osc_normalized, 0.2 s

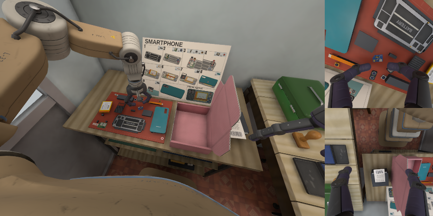R 254 -240 276, 0 0 -100, 0 100 0, 126, tips 0 -74 146, 0 74 147. L 439 234 44, -3 4 -100, -55 84 5, 34, tips 0 26 130, 0 -25 131. Base. Camera 95 18 537, 57 15 -81, 25 -97 0

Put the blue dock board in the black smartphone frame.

[-0.002, 0.002, 0.001, 0.000, 0.000, 0.000, -1.00, 0.000, 0.000, 0.000, 0.000, 0.000, 0.000, 0.011, -0.009, -0.027, 0.007, 0.002, 0.036, 0.45, 0.000, 0.000, 0.000, 0.000, 0.000, 0.000, 0.000, 0.000, 0.000]
